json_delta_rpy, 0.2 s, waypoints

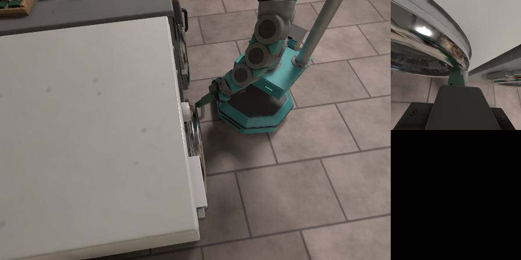R 498 -23 560, 42 -51 -75, -63 -76 16, 0. Camera 862 302 1277, -33 -32 -89, -66 75 -3

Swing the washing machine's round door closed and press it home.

{"arm": {"position": {"x": 9.6, "y": -11.6, "z": 1.0}, "rotation": {"roll": -0.4, "pitch": -0.4, "yaw": 0.6}}}
